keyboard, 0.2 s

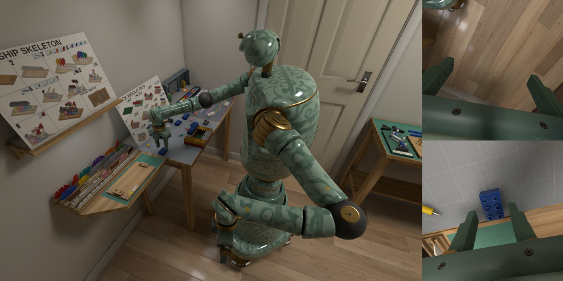R -277 745 913, -1 100 0, 92 1 -39, 46. L 46 709 352, 0 100 0, -10 0 -100, 110. Base. Camera 792, 0 61 79, 100 0 0

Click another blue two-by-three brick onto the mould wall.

R> f14 w1
